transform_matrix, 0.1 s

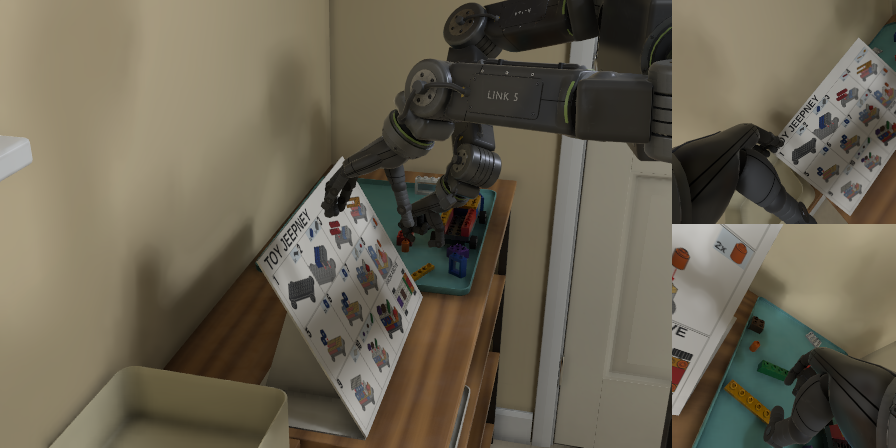R 401 -208 847, 1 2 -100, 82 -57 0, 18, tips 14 17 91, 14 59 92, 5 37 62, -8 34 55, -18 33 50. L 485 260 1117, 0 0 -100, -91 42 0, 81, tips 13 10 103, 18 -89 104, 3 -90 105, -11 -90 102, -24 -88 86. Base. Camera 465 1296 1570, 6 -91 -41, -100 -6 -1
right matrix: 0.569 0.822 0.014 0.401 0.822 -0.570 0.019 -0.208 0.024 0.001 -1.000 0.847; gripper: 0.018; thumb: 0.014 0.017 0.091; index: 0.014 0.059 0.092; middle: 0.005 0.037 0.062; ring: -0.008 0.034 0.055; little: -0.018 0.033 0.050
left matrix: -0.424 -0.906 -0.002 0.485 -0.906 0.424 0.000 0.260 0.001 0.002 -1.000 1.117; gripper: 0.081; thumb: 0.013 0.010 0.103; index: 0.018 -0.089 0.104; middle: 0.003 -0.090 0.105; ring: -0.011 -0.090 0.102; little: -0.024 -0.088 0.086
base: 0.000 0.000 0.000

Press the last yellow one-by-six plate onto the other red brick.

right matrix: 0.580 0.814 0.003 0.406 0.814 -0.580 -0.001 -0.200 0.001 0.003 -1.000 0.819; gripper: 0.017; thumb: 0.014 0.018 0.091
left matrix: -0.424 -0.906 0.000 0.483 -0.906 0.424 0.001 0.260 -0.001 0.000 -1.000 1.118
